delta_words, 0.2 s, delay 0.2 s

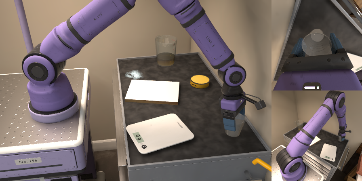R 333 641 811, 16 98 -13, -63 0 -78, 72. Camera 714, -2 52 85, 100 4 0

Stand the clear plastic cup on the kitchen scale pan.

R left 73 up 41 away 8 cw 5 close 4
